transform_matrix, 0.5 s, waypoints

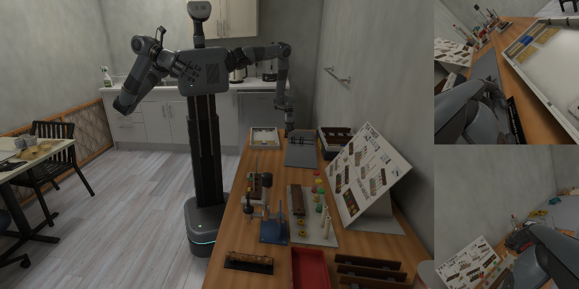R 513 -100 547, -6 83 -55, 100 6 -2, 96, tips 17 -13 122, 29 106 123, 6 107 125, -18 107 121. L 44 557 20, 3 5 -100, -93 36 -1, 25, tips 17 -18 108, 27 -75 109, 6 -44 75, -13 -41 66. Base. Camera 1488 -211 662, -90 17 -41, 21 98 -6
right matrix: -0.015 0.998 -0.062 0.513 0.552 0.059 0.832 -0.100 0.834 -0.022 -0.552 0.547; gripper: 0.096; thumb: 0.017 -0.013 0.122; index: 0.029 0.106 0.123; middle: 0.006 0.107 0.125; ring: -0.018 0.107 0.121
left matrix: -0.360 -0.933 0.029 0.044 -0.932 0.361 0.045 0.557 -0.053 -0.011 -0.999 0.020; gripper: 0.025; thumb: 0.017 -0.018 0.108; index: 0.027 -0.075 0.109; middle: 0.006 -0.044 0.075; ring: -0.013 -0.041 0.066
base: 0.000 0.000 0.000

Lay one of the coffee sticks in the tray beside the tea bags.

right matrix: -0.014 0.998 -0.062 0.513 0.552 0.059 0.832 -0.100 0.834 -0.022 -0.552 0.547
left matrix: -0.367 -0.929 0.053 0.045 -0.930 0.368 0.018 0.556 -0.036 -0.042 -0.998 0.001; thumb: 0.018 -0.018 0.107; ring: -0.013 -0.041 0.067
